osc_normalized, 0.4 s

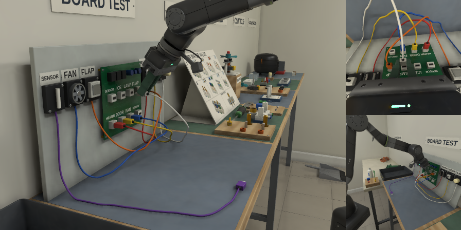R 515 -469 1075, 43 -37 -82, 66 75 1, 17. Camera 712 402 1230, -30 -92 -24, -95 30 1

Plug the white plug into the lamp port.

[0.067, -0.058, 0.003, 0.000, 0.000, 0.000, 1.00]
